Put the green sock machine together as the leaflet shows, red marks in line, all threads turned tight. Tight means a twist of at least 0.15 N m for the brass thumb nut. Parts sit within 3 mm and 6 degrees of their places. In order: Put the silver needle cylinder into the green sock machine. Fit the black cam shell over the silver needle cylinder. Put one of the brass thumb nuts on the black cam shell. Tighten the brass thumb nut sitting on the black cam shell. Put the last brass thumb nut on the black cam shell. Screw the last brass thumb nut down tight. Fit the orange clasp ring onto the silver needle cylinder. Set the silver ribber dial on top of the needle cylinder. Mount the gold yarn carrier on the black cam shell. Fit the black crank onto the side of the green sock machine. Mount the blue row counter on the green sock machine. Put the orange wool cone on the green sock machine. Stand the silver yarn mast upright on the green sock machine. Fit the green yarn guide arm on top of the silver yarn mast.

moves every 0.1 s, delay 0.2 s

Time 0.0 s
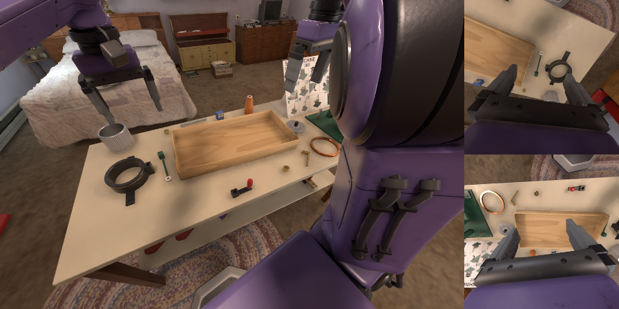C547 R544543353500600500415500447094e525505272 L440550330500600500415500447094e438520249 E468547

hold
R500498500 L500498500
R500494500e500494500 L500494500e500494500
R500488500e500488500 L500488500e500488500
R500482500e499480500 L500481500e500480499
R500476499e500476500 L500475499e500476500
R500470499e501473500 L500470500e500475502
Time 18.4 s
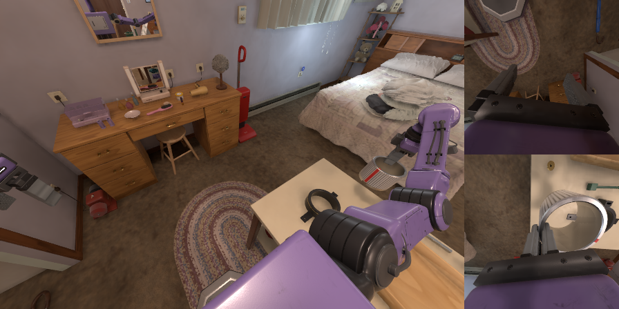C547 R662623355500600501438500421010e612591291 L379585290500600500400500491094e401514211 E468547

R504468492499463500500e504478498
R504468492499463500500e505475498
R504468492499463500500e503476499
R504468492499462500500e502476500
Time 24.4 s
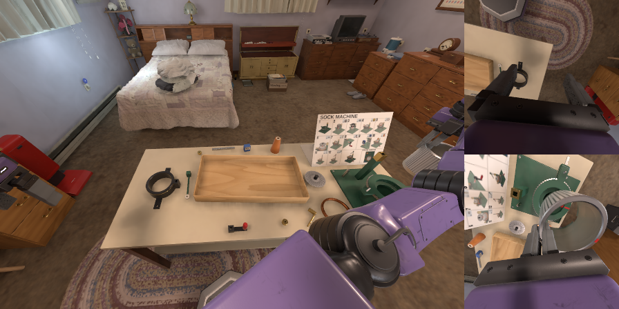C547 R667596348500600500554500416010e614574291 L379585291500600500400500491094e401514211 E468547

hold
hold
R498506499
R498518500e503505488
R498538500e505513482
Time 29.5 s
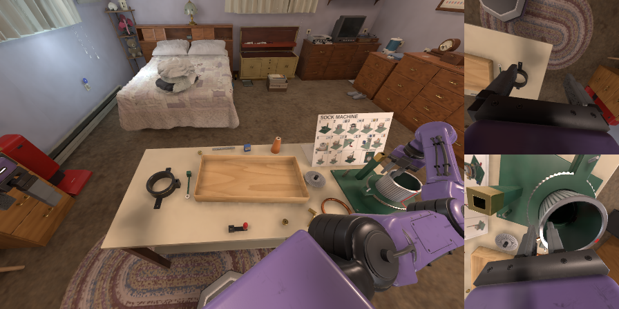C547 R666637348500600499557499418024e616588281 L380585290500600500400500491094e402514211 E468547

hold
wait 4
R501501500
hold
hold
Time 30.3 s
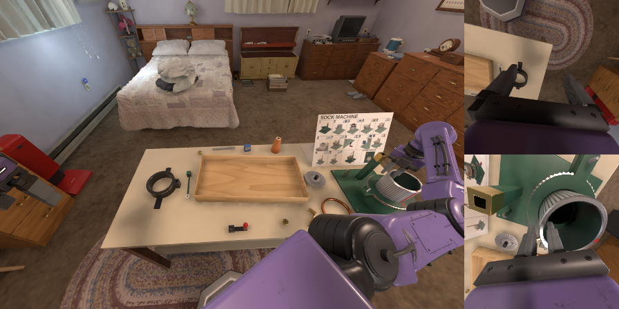C547 R666637348500600499557499418024e616588281 L380585290500600500400500491094e402514211 E468547

hold
R500493500
R499484501
R494471502500501500500
R486463504
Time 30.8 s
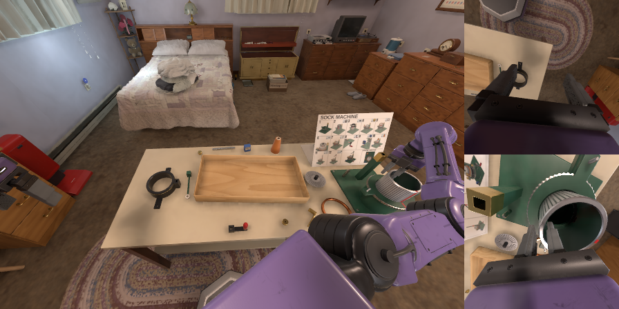C547 R667637348500600499557499418024e616588282 L379585290500600500400500491094e402514211 E468547

R468464510501503500500
R450472516502504500500
R435487519502505500500
R426499521502505501528e502501488
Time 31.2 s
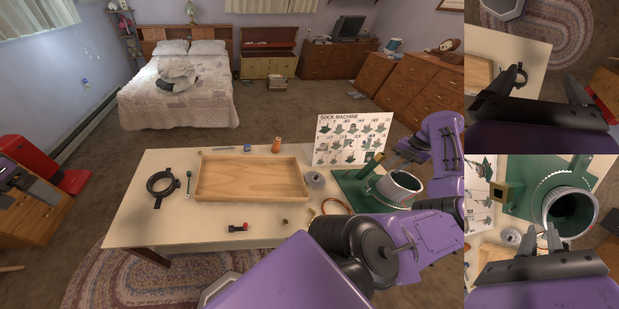C547 R662626350501600499556499417024e617585281 L379585290500600500400500491094e401514211 E468547

R422508520502505501500e501502492
R420511520502506502500e500502498
R420513518502506502500
R420513517502506502500
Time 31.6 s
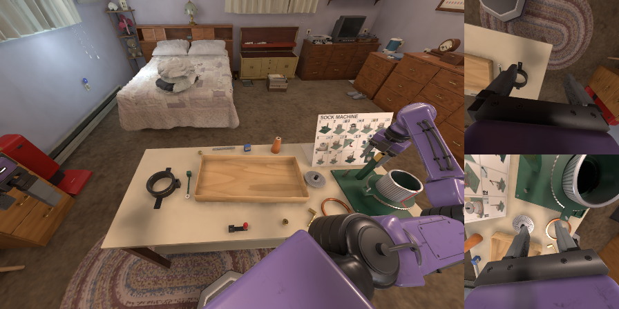C547 R639623357501600502551501414052e618585276 L380585290500600500400500491094e402514211 E468547

R419513516502505503500
R419512515502505503500
R418512513501505503500
R418512512501506503500
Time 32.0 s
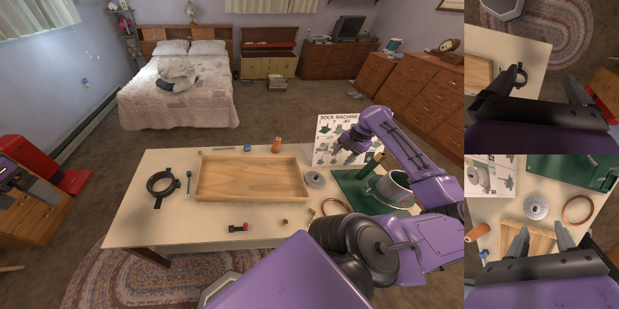C547 R612627363500600505545504411052e618584277 L380585290500600500400500491094e402514211 E468547

R418512510501506503500
R418512509501505504500
R418512507501505504500
R417512506501505504500
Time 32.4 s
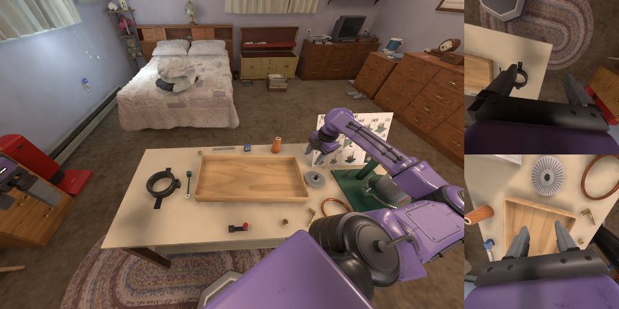C547 R585631367498600506539506408052e616581285 L380585290500600500400500491094e402514211 E468547

R418512505501505503500
R417512504501505504500
R417511502500505504500
R417511500500505504500
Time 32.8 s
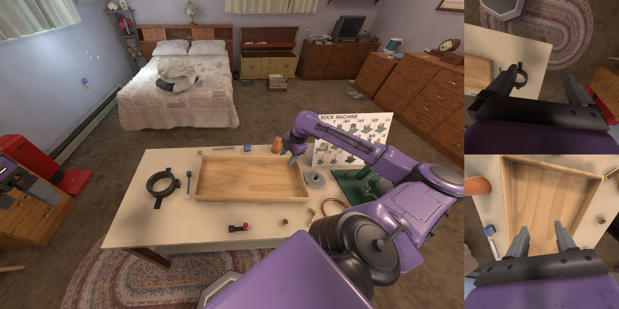C547 R557635369495600507533508406052e611578299 L379585290500600500400500491094e402514211 E468547

R418511499500505504500
R418512498499505504500
R418511496499505504500
R417511494499505504500
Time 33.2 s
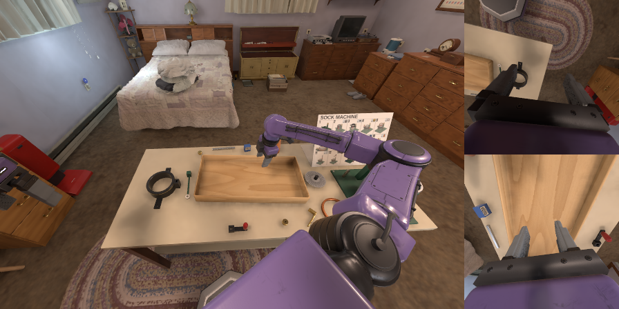C547 R529639369492599507527509404052e600573315 L380585290500600500400500491094e402514211 E468547

R418511493499505504500e443496535
R418511492499506505500
R418512490498505505500
R418512489498505505500
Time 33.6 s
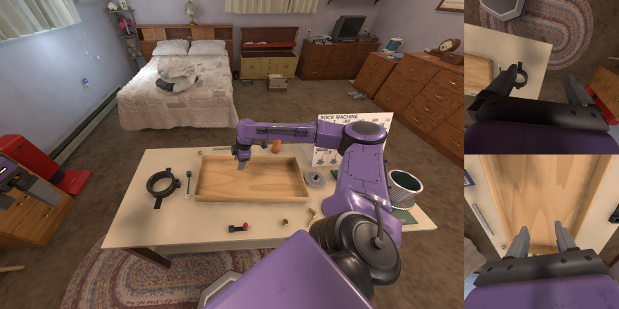C547 R502643368489599506521509403052e582570329 L380585290500600500400500491094e402514211 E468547

R418511488497505504500e430503516
R418511486497505504500e431508510
R418511484497505504500e430510504
R420511483497505504500e430513499
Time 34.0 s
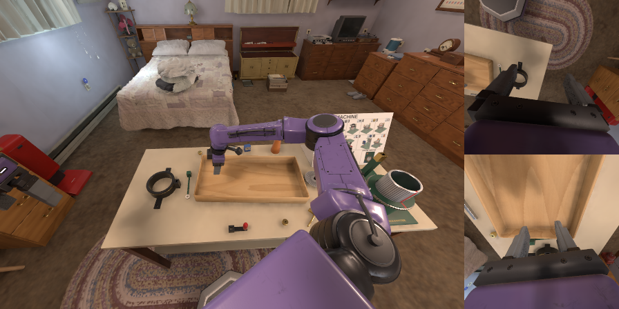C547 R474647364485599504514506401052e559570337 L380585290500600500400500491094e402514211 E468547

R426510484497505503500e433514493
R435509484497505503500
R451507488
R466505492499503502500
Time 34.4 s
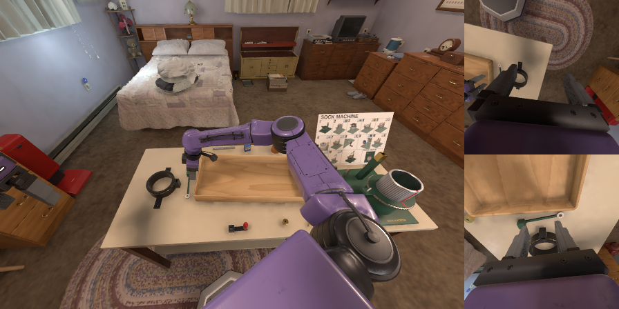C547 R447651358482598500508502400052e536573338 L380585290500600500400500491094e402514211 E468547

R482502497
hold
hold
hold
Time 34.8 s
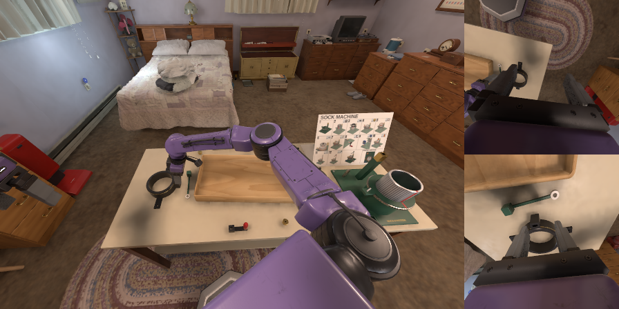C547 R434653355480598499505500400052e523576334 L380585290500600500400500491094e402514211 E468547

hold
hold
hold
B504500500
B512500500
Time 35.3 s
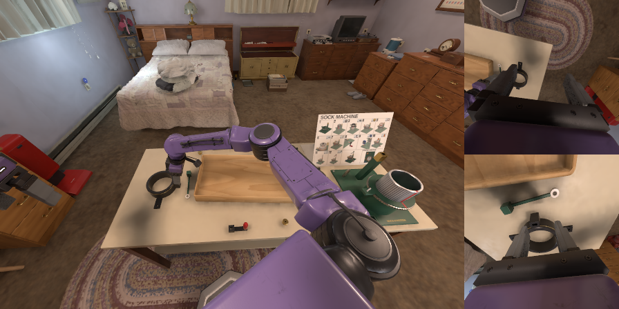C547 R433653355479598499504500400052e522576334 L380585290500600500400500491094e402514211 E468547

B520500500
B519500499
hold
hold
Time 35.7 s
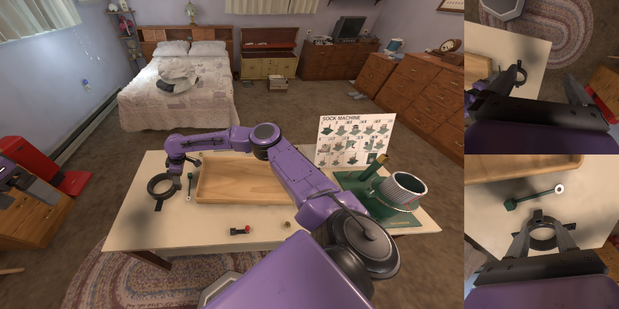C547 R433652355479598499504500400052e523576334 L379585291500600500400500491094e402514210 E468547

hold
hold
hold
hold
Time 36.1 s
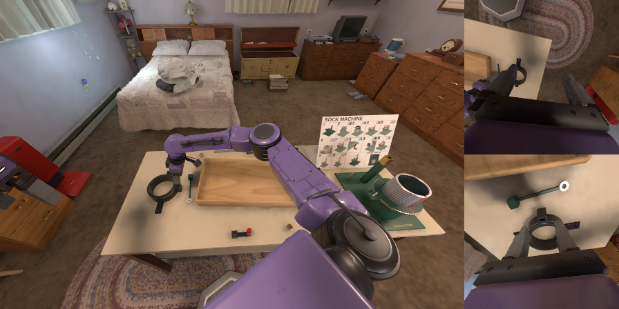C546 R433652355479598499504500400052e522576335 L379585291500600500400500491094e401514212 E468547

hold
hold
hold
hold
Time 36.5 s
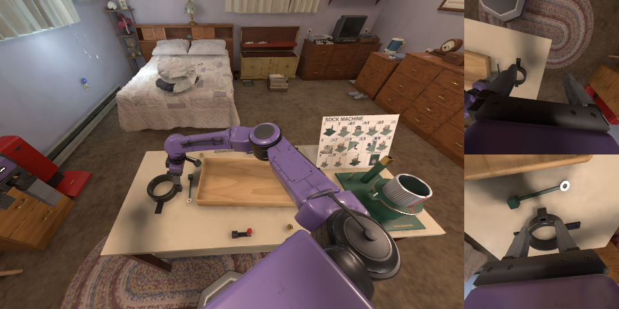C547 R433653355480598499504500400052e523576334 L380585290500600500400500491094e402514210 E468547

hold
hold
R499507501
R500513500
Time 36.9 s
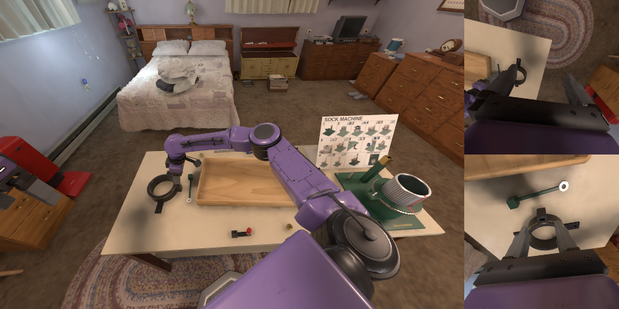C547 R433653355479598499504500400052e522576334 L380585290500600500400500491094e402514211 E468547

R499519500
R499520501
R499515501500499500500
hold
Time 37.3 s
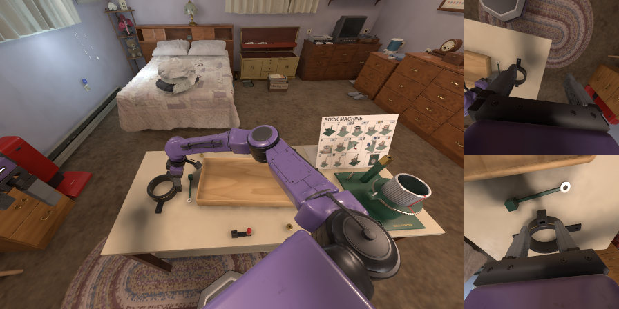C547 R433657355479598499504500400052e521578334 L379585290500600500400500491094e402514211 E468547

hold
hold
hold
R500500500
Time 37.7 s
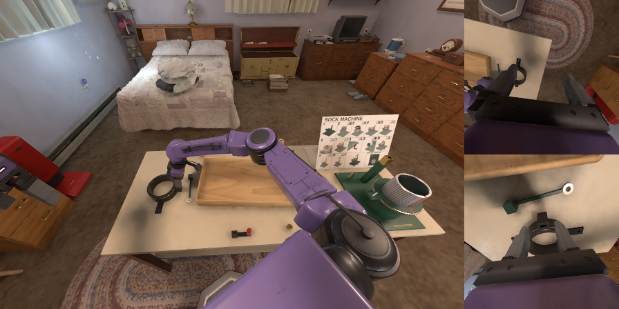C547 R433660355479598499505500400052e520580333 L380585290500600500400500491094e402514211 E468547

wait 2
R499506500
R497513499
R495525499
R492533499500501500500
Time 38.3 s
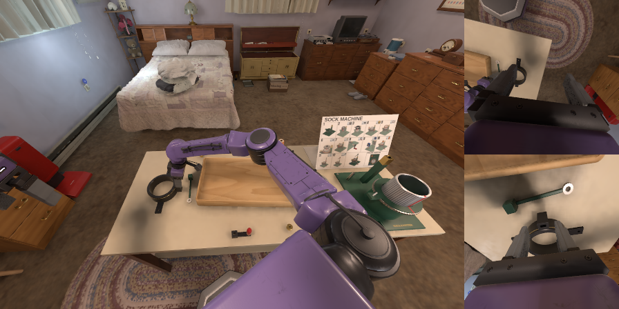C547 R432660355479598499505500400052e520580333 L380585290500600500400500491094e402514211 E468547

R491537499e484526488
R492536498
R495528498
R496518499
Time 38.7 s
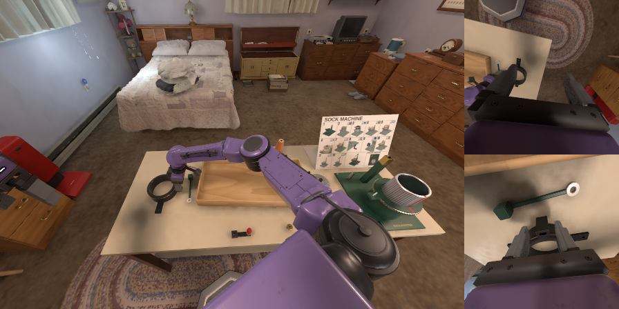C547 R430670355480598499505500400052e515586330 L380585290500600500400500491094e402514211 E468547

hold
R499503500
hold
hold
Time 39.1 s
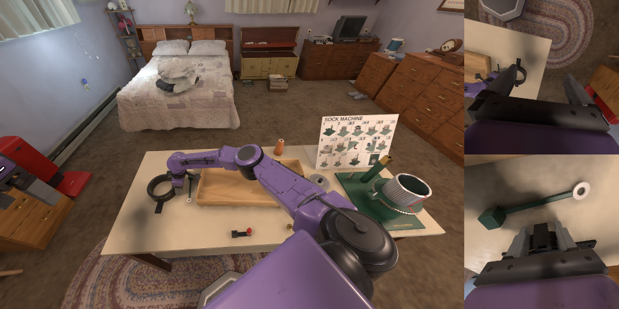C547 R429678354480598499505500400052e512591327 L380585290500600500400500491094e402514211 E468547

hold
R500500500500500500460
R500500500500500500460
R500500500500500500460
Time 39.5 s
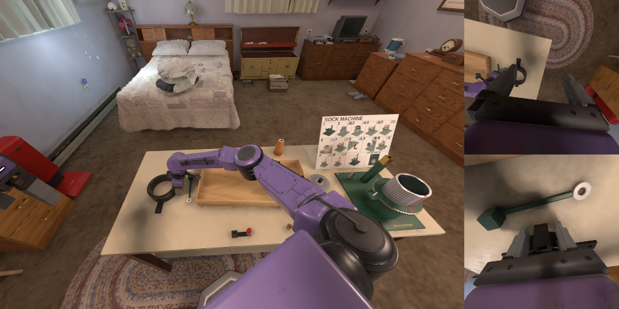C547 R429678354479598499504500400052e512591327 L380585290500600500400500491094e402514211 E468547

R500500500500500501490
R500500500500500501490
R500500500500500501490
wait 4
R500492500
R503483501500501500500
R512469506500503500500
